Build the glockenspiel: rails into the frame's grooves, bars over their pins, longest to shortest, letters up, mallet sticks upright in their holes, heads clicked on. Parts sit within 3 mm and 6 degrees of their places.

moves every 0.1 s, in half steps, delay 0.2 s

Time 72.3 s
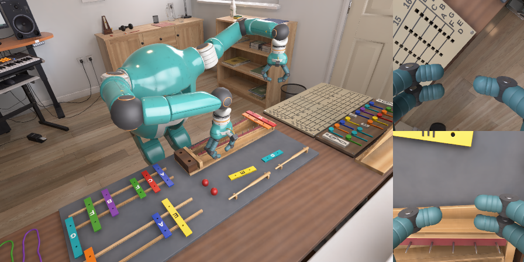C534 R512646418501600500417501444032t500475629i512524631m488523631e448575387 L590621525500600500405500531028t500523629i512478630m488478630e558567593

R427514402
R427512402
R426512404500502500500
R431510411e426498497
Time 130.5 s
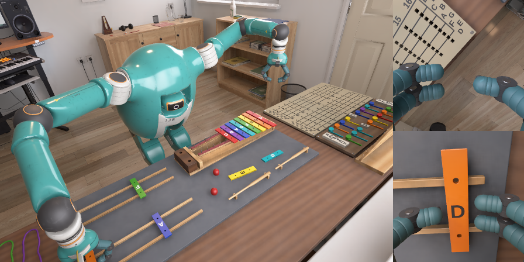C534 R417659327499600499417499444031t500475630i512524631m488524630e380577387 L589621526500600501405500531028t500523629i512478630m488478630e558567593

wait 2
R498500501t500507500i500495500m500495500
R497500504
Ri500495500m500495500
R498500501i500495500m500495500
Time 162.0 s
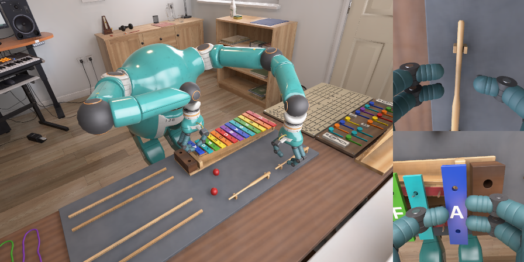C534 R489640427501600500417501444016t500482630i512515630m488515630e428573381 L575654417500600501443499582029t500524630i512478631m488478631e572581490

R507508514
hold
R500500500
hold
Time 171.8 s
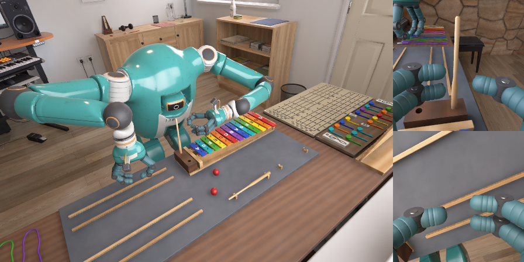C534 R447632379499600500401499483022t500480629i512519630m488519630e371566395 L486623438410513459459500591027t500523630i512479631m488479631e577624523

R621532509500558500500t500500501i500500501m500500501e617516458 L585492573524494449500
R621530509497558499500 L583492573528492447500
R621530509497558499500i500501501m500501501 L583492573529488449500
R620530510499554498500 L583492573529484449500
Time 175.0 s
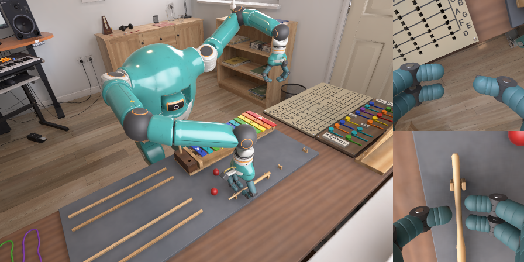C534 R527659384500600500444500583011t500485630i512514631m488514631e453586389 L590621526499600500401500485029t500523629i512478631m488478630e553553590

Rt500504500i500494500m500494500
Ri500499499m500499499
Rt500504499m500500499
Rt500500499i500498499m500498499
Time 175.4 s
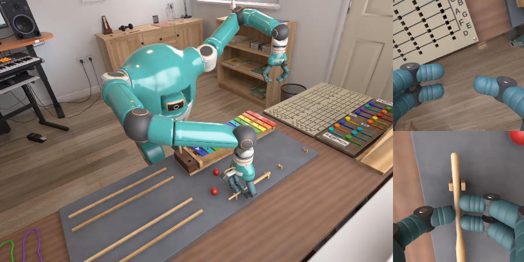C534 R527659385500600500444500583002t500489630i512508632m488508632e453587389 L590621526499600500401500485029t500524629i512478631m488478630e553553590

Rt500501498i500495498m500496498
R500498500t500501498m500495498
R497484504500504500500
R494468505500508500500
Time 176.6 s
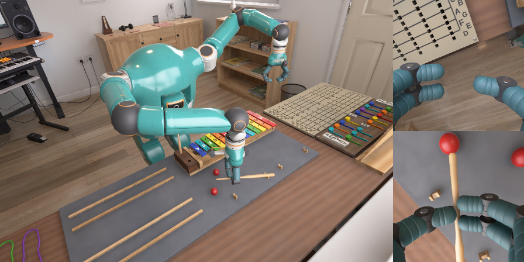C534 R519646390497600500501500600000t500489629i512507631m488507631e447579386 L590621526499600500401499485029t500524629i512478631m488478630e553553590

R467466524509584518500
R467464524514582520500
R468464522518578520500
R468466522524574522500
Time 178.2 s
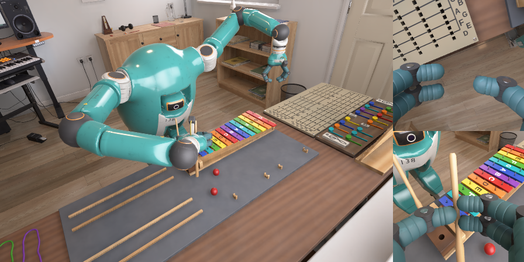C534 R491616411513539591599500486000t500489629i512507631m488507631e414581379 L590621526499600500401499485029t500524629i512478631m488478630e554553590

R477482517537504494500
R478486515531502494500m500496498
R480494514522500496500
R484500512516500497500
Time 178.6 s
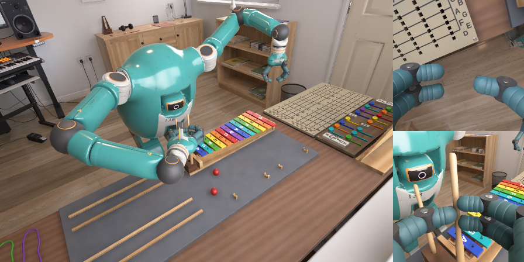C534 R485611416518511598598501482000t500489629i512507631m488507631e405587380 L590621526499600500401499485029t500524629i512478631m488478630e553553590

R490502507510500498500
R498502501
hold
hold
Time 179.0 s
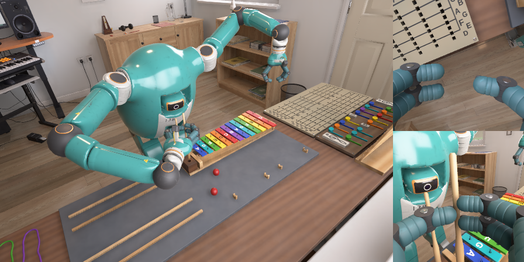C534 R482610418519500598598500481000t500489629i512507631m488507631e402590380 L590621526499600500401499485029t500524629i512478631m488478630e553553590

R501508502498500501500
R499516503497500504500
R499522503
R501524502498500501500
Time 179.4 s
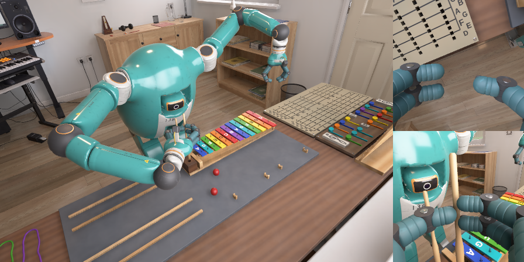C534 R483612418519501598598501481000t500489629i512507631m488507631e402590380 L590621526499600500401500485029t500524629i512478631m488478630e553553590

R502532499
R499538498
R499536498
R500530500
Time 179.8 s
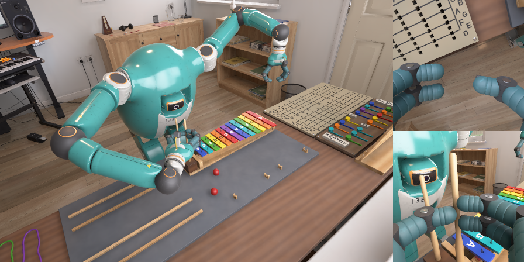C534 R483618418519502598598501481000t500489629i512507631m488507631e403592380 L590621526499600500401499485029t500524629i512478631m488478630e553553590

R500520500
R500510500
R500504500
hold
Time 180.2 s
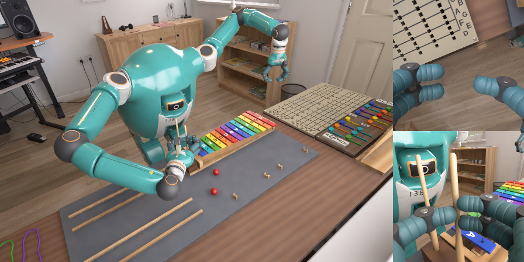C534 R482623418519502598598501481000t500489629i512507631m488507631e404595380 L590621526499600500401499485029t500524629i512478631m488478630e554553590

hold
R500502500i500497499m500497498
Rt500501499i500499499m500499499
Rt500499500i500501500m500501500
R500500496t500498500i500502500m500502500
R501502478t500496500i500504500m500504500
R504508461t500491500i500511500m500511500
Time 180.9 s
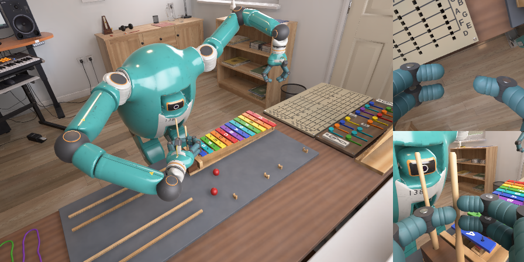C534 R482624418519502598598501481001t500489629i512507630m488507631e404596380 L590621526499600500401499485029t500524629i512478631m488478630e554553590

R515522462491496500500t500484501i500518500m500518500
R527532472481490502500i500516500m500516500
R533532485469484504500i500511500
R532528494458478504500
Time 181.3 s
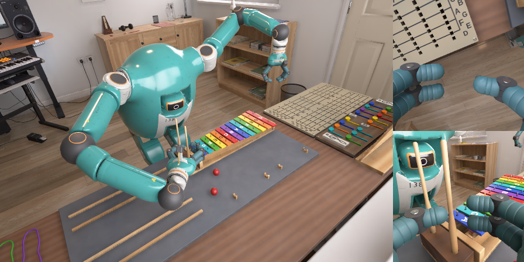C534 R484627411516507598599501483025t500477630i512519631m488519631e408597380 L589621526499600500401500485029t500524629i512478631m488478630e554553590

R530524499451474503500
R529524502447472501500t500500499
R529524504445472497500
R527524505444472493500
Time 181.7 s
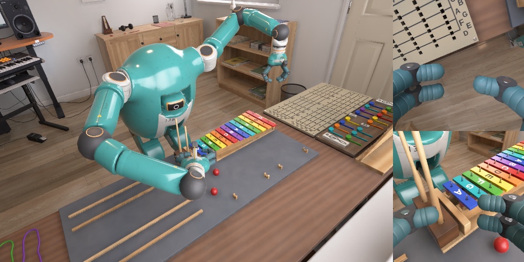C534 R491634409499537593600501500038t500471630i512527631m488527631e422594380 L590621526499600500401500485029t500524629i512478631m488478630e554553590

R527522505443472492500
R525522506444474489500
R526522508447474485500
R523524507448472483500
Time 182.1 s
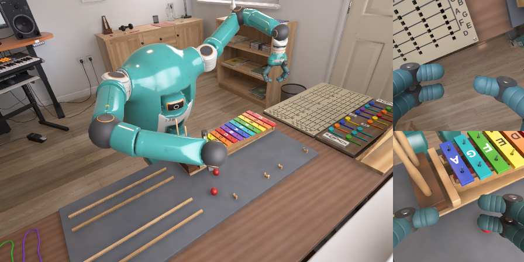C534 R496640409485572568598501521038t500472629i512527631m488527631e432585381 L590621526499600500401500485029t500524629i512478631m488478630e554553590

R523524507451474481500
R520524506456476481500
R518524505461478483500e512472507
R518524505465480483500
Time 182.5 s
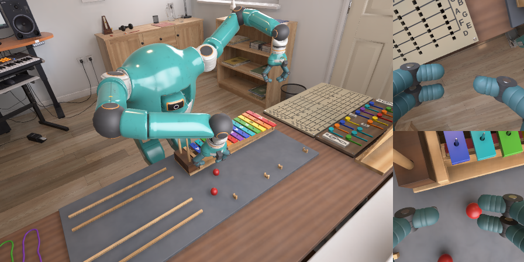C534 R502646410486593533592500540038t500472629i512527631m488527631e437578383 L590621526499600500401499485029t500523629i512478631m488478630e554553590

R515524504470484483500
R512522503475486485500
R512522501482490486500e506488504
R507522501489492490500e509484505
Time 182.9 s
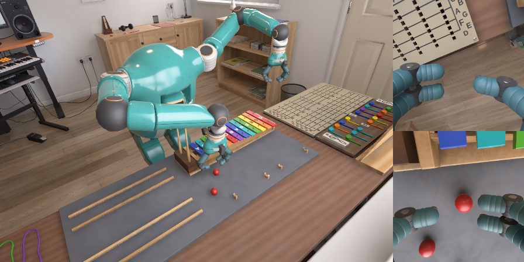C534 R505650410493599510586501552038t500472629i512527631m488527631e439574384 L590621526499600500401499485029t500524629i512478631m488478630e554553590

R503512501494496496500
hold
hold
hold
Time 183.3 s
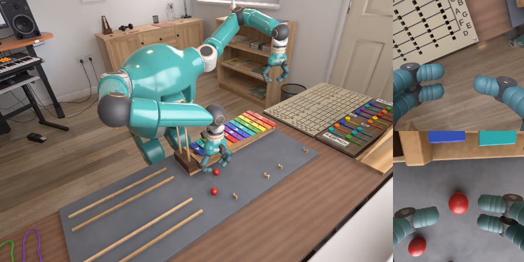C534 R507654410500600500582500557038t500472629i512527631m488527631e441571385 L590621526499600500401499485029t500524629i512478631m488478630e553553590

R501520497499500498500t500506500i500495500m500495500e505502502
R502536495e512498503
R500534496i500495500m500495500e513498505
R502522499i500495500m500495500e511498504
R500510500t500501500i500495500m500495500e505496502
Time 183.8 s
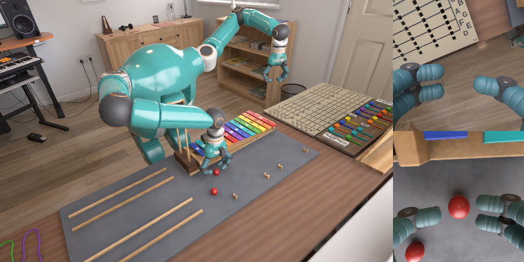C534 R507658410501600499582500557031t500476629i512524631m488524631e442571385 L590621526499600500401500485029t500524629i512478631m488478630e553553590

R500504500t500502500i500495500m500495500e503498501
Rt500503500i500495500m500495500e501498502
Rt500504500i500495500m500495500
Rt500504500i500495500m500495500
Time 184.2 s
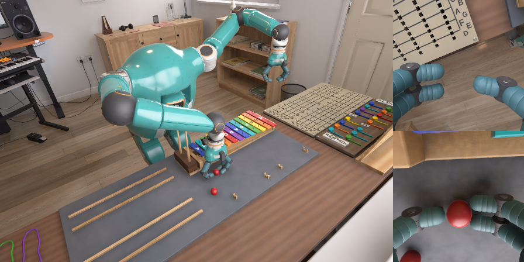C534 R507661410501600499582500557024t500478629i512519631m488519631e443571386 L590621526499600500401500485029t500524629i512478631m488478630e553553590

Rt500499500i500499500m500495500
Rt500502498i500498498m500498498
R498498501t500508495i500494496m500494496
R497482499t500514492i500490494m500492494
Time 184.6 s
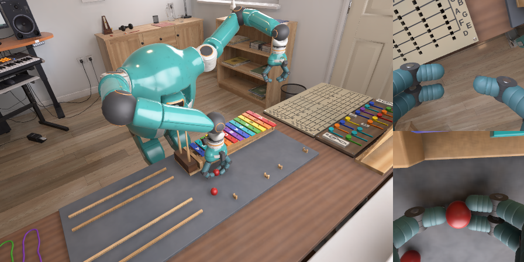C534 R508661410501600499582500557017t500480630i512515631m488514631e444570386 L590621526499600500401499485029t500524629i512478631m488478630e553553590

R496462497i500490495m500491495
R491448495500496500500t500513494i500489495m500489495
R488440494500492500500
R482428491501490502500
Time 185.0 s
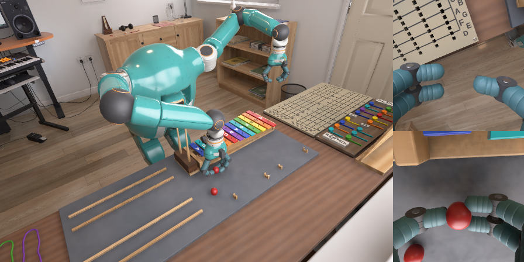C534 R507657409501600499582500557015t500482628i512514630m488513630e442568386 L590621526499600500401499485029t500524629i512478631m488478630e554553590

R480418490503488501500
R473408490502484499500
R466398494502480499500e447454505
R457392507503478501500e447452510
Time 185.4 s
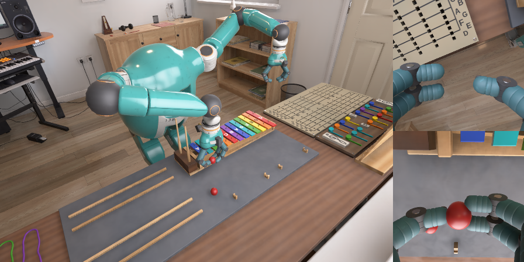C534 R503642407501600500578499563014t500482628i512514630m488513630e435561386 L590621526499600500401499485029t500524629i512478631m488478630e553553590

R449390524503476501500e444452513
R445394539503474501500
R442402551501474502500
R443414558501476502500
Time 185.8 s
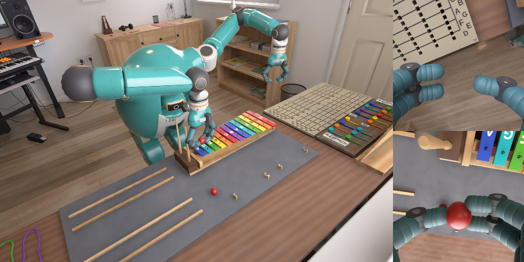C534 R495619409501600501567498574014t500482628i512514630m488513630e422551387 L590621526499600500401499485029t500523629i512478631m488478630e553553590

R446424559503480501500
R448440558503482501500
R451460552501486502500
R462494542502490504500
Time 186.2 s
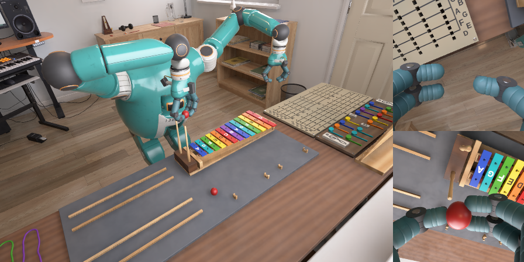C534 R482599421501600502552497585014t500482628i512514630m488513630e412544391 L590621526499600500401499485029t500523629i512478631m488478630e553553590

R475526527502492504500e491500500
R489540514503494501500e496506497
R497536504502496499500
R500522500
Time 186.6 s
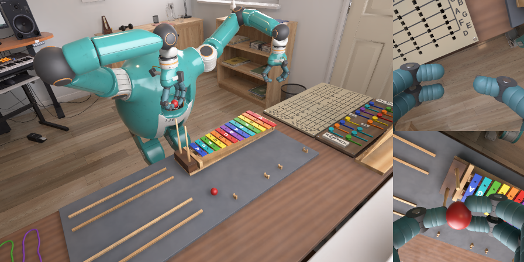C534 R474597430500600503545498589014t500482628i512514630m488513630e408542392 L590621526499600500401499485029t500524629i512478631m488478630e553553590

R500508500
hold
hold
R501516497496500502500
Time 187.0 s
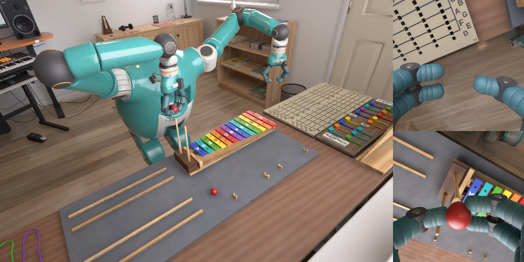C534 R474602430500600503543497590014t500482628i512514630m488513630e408543391 L590621526499600500401499485029t500524629i512478631m488478630e553553590

R501530497495500504500
R502530499497500504500
R500522500
R500516500
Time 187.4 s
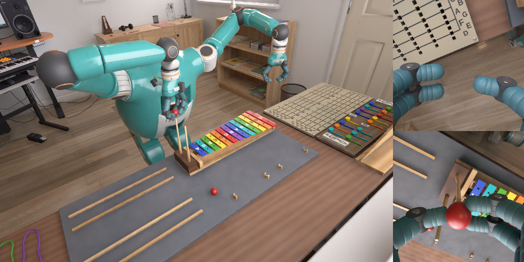C534 R474606430498600501543500590014t500482628i512514630m488513630e410544391 L590621526499600500401500485029t500524629i512478631m488478630e553553590

R500512500
R500512500
R500514500
hold
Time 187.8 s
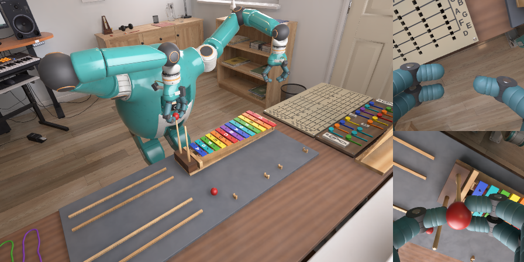C534 R474609430498600501543500590014t500482628i512514630m488513630e411545390 L590621526499600500401500485029t500523629i512478631m488478630e553553590

hold
hold
R497512499
R497518499
R498520501
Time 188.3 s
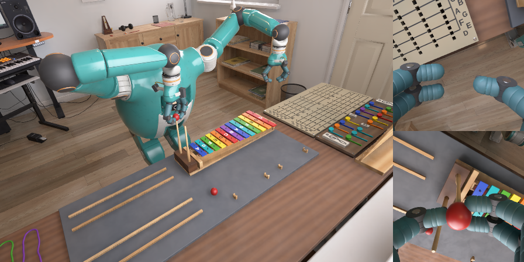C534 R474610430499600501543500590014t500482628i512514630m488513630e411545390 L590621526499600500401499485029t500524629i512478631m488478630e553553590

R500518500t500511496i500489495m500490495
hold
R499512498
R499504498
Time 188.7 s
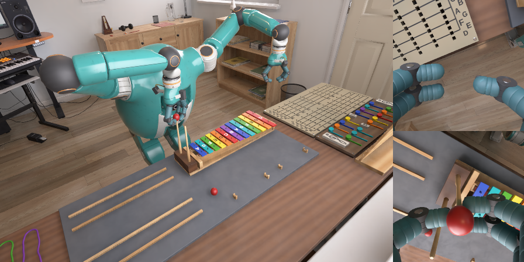C534 R474612430499600501543500590010t500485627i512512628m488511628e412546389 L590621526499600500401499485029t500524629i512478631m488478630e553553590

R497498499
R498498501
R500500500
hold
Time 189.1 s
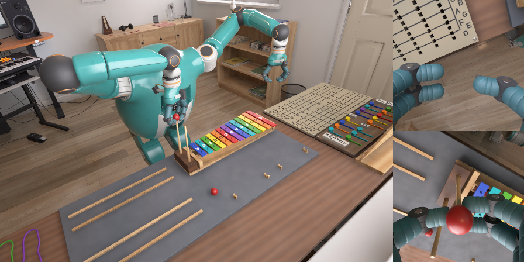C534 R474612430499600501543500590010t500484628i512512629m488511629e412546389 L590622526499600500401499485029t500524629i512478631m488478630e553553590

hold
Rt500509496i500493497m500493497
R500502500t500503499i500497499m500497499
Rt500499500i500501500m500501500
Rt500498500i500502500m500502500
Rt500497500i500503500m500503500
Rt500496500i500504500m500504500
Rt500488501i500514500m500515500
R500498500i500514501m500515501
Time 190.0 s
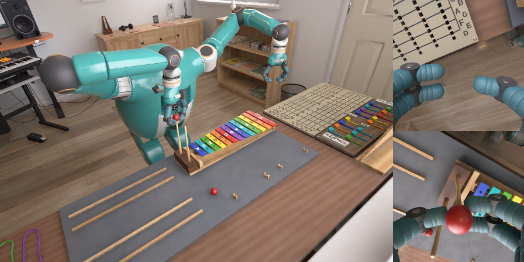C534 R474612430498600501543500590015t500482629i512514629m488513629e412546389 L590621526499600500401499485029t500523629i512478631m488478630e553553590

R500492500t500493500i500511501m500511501
R500486500t500498500
R500480500i500501500
R500472500
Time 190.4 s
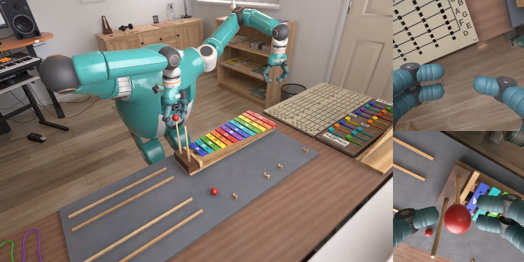C534 R474611430498600501543500590038t500471630i512527630m488526630e412546390 L590621526499600500401499485029t500524629i512478631m488478630e553553590

R500464500498500496500
R498464501496500495500e487482510
R499478503e493484508
R501492502
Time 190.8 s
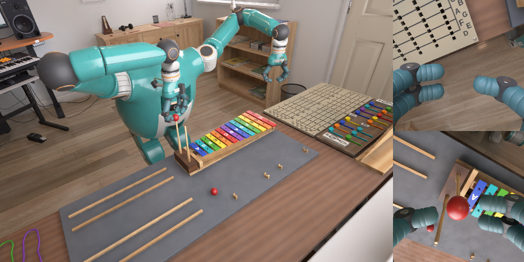C534 R474605430499600501543500590040t500471629i512528630m488527630e410544391 L590621526499600500401499485029t500524629i512478631m488478630e553553590

hold
hold
R499518498t500505500i500496500m500496500
R498534496t500506500i500495500m500495500
